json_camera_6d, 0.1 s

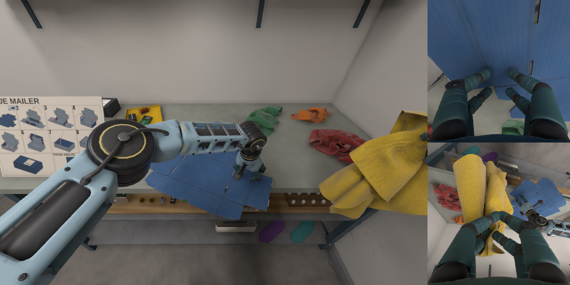R 347 8 252, -13 30 95, -97 17 -19, 0, tips 19 -3 131, 19 6 133, -19 -5 128, -19 -18 134. L 134 114 616, 15 59 79, -82 -37 44, 26, tips 18 22 131, 19 -20 131, -19 -20 132, -19 20 131. Base. Camera 1330, 0 -76 -65
{"right": {"position": [0.347, 0.008, 0.252], "rotation": [0.219, 0.939, -0.263, -0.967, 0.173, -0.189], "gripper": 0.000, "thumb": [0.019, -0.003, 0.131], "index": [0.019, 0.006, 0.133], "middle": [-0.019, -0.005, 0.128], "ring": [-0.019, -0.018, 0.134]}, "left": {"position": [0.134, 0.114, 0.616], "rotation": [-0.555, 0.716, -0.425, -0.818, -0.375, 0.437], "gripper": 0.026, "thumb": [0.018, 0.022, 0.131], "index": [0.019, -0.020, 0.131], "middle": [-0.019, -0.020, 0.132], "ring": [-0.019, 0.020, 0.131]}, "base": [0.000, 0.000, 0.000]}

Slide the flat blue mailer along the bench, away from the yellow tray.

{"right": {"position": [0.346, -0.027, 0.227], "rotation": [0.201, 0.965, -0.169, -0.967, 0.168, -0.193], "gripper": 0.000, "thumb": [0.019, 0.021, 0.114], "index": [0.019, -0.033, 0.103], "middle": [-0.019, -0.032, 0.106], "ring": [-0.019, 0.026, 0.105]}, "left": {"position": [0.135, 0.118, 0.622], "rotation": [-0.554, 0.720, -0.418, -0.817, -0.375, 0.438], "gripper": 0.033, "thumb": [0.018, 0.024, 0.132], "index": [0.019, -0.024, 0.132], "middle": [-0.019, -0.021, 0.131], "ring": [-0.019, 0.021, 0.131]}, "base": [0.000, 0.000, 0.000]}
